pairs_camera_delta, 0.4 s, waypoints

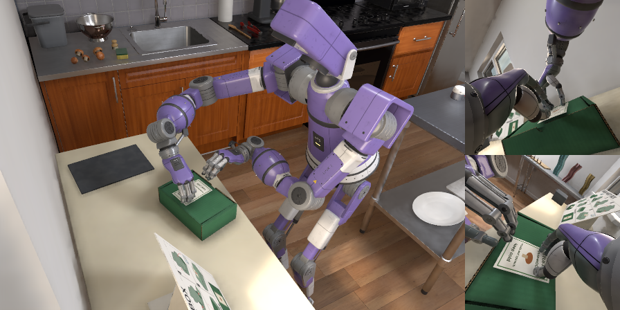R -154 124 1212, 1 78 63, 55 52 -66, 36, tips 15 21 125, 21 72 125, 4 72 125, -12 73 122. L -84 68 1256, -65 75 -16, 26 41 88, 23, tips 15 -28 124, 21 -66 126, 4 -65 126, -12 -66 121. Base. Camera 1772, 5 -80 -60

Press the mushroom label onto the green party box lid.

R: position x=-5 y=+5 z=-1 rotation rx=+0.3 ry=+0.6 rz=+0.4 grip=+3 thumb thumb_x=+0 thumb_y=+0 thumb_z=+0 index index_x=+0 index_y=-1 index_z=+0 middle middle_x=+0 middle_y=+8 middle_z=+3 | L: position x=+37 y=+2 z=-42 grip=+22 thumb thumb_x=+0 thumb_y=+13 thumb_z=+0 index index_x=+0 index_y=-12 index_z=+0 middle middle_x=+0 middle_y=-13 middle_z=+0 ring ring_x=+0 ring_y=-12 ring_z=+0 | base forward=+0 left=+0 turn_left=+0.0
